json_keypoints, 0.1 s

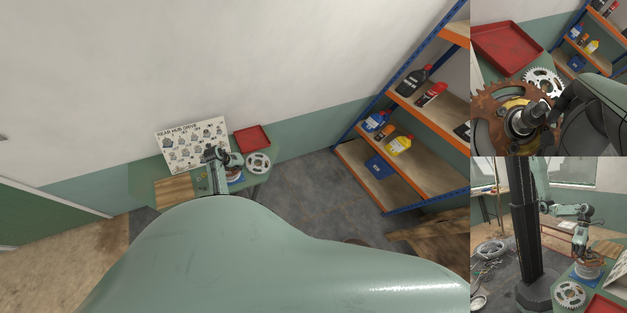R 546 -113 148, -1 9 -100, 23 -97 -9, 4, tips 23 39 129, 24 73 130, 8 52 84, -13 49 75. Base. Head -14 58. Camera 97 -16 993, 52 -13 -84, -24 -97 0
{"arm": {"points": [547.6, -123.8, 267.2, 543.6, -101.4, 148.8, 549.2, -125.1, 146.6], "thumb": [22.6, 38.7, 128.7], "index": [23.9, 73.1, 130.4], "middle": [8.1, 51.6, 84.4], "ring": [-13.3, 48.9, 74.8]}, "base": [0.0, 0.0, 0.000], "head": [-0.243, 1.006]}

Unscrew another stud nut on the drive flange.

{"arm": {"points": [544.6, -123.2, 265.2, 547.3, -100.5, 146.8, 544.4, -124.4, 144.6], "thumb": [22.5, 39.1, 128.2], "index": [24.0, 72.4, 130.4], "middle": [8.1, 52.0, 86.7], "ring": [-13.3, 48.3, 78.3]}}
